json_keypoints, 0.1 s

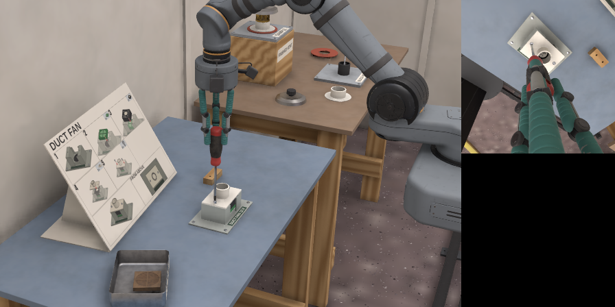R 641 -4 1062, 0 0 -100, 100 -8 0, 31. Base. Camera 2 1384 1792, 35 -82 -45, -91 -40 2
{"arm": {"points": [640.1, -3.2, 1181.9, 615.2, -1.5, 1061.8, 666.1, -5.7, 1062.0]}, "base": [0.0, 0.0, 0.000]}

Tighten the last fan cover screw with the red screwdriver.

{"arm": {"points": [641.1, -3.3, 1176.9, 631.6, -3.7, 1056.9, 651.6, -3.7, 1056.9]}}
